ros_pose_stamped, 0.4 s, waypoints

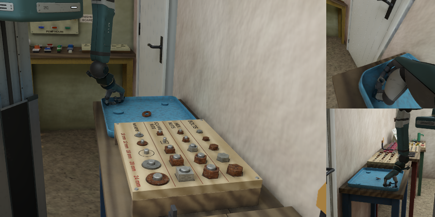R 104 456 -1, -23 12 -97, 47 88 0, 8, tips 17 30 106, 18 61 107, 6 44 72. Base. Camera 817 -826 486, -32 89 -32, 93 36 5
pose: {position: {x: 0.1037, y: 0.4558, z: -0.0007}, orientation: {x: -0.238, y: -0.963, z: -0.031, w: 0.126}}
gripper: {position: 0.0077}
thumb: {thumb_x: 0.0174, thumb_y: 0.0295, thumb_z: 0.1057}
index: {index_x: 0.0180, index_y: 0.0610, index_z: 0.1072}
middle: {middle_x: 0.0064, middle_y: 0.0435, middle_z: 0.0720}
base: {forward: 0.0000, left: 0.0000, turn_left: 0.000}

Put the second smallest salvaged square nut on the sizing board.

pose: {position: {x: 0.1032, y: 0.4558, z: 0.0187}, orientation: {x: -0.237, y: -0.963, z: -0.032, w: 0.126}}
gripper: {position: 0.0047}
thumb: {thumb_x: 0.0179, thumb_y: 0.0306, thumb_z: 0.1050}
index: {index_x: 0.0180, index_y: 0.0582, index_z: 0.1064}
middle: {middle_x: 0.0064, middle_y: 0.0435, middle_z: 0.0674}
base: {forward: 0.0002, left: 0.0000, turn_left: 0.000}
